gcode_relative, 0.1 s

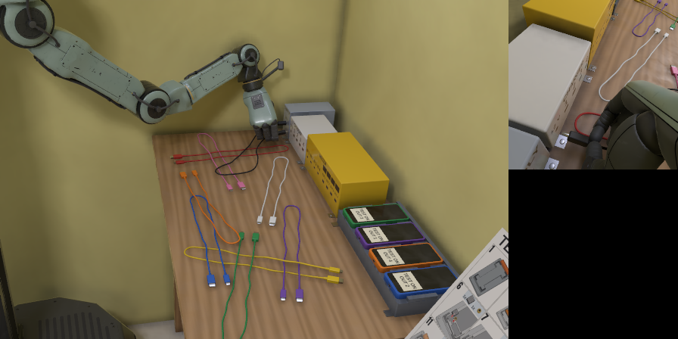R 763 147 26, 37 21 -90, -18 -94 -29, 0, tips 22 48 129, 25 66 131, 8 52 85, -13 49 75. Base. Camera 123 -1372 830, 31 81 -49, 94 -33 5

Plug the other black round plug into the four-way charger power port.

G91 G1 X0.2 Y-0.7 Z2.6 A0.1 B2.1 C-0.1 S0.0
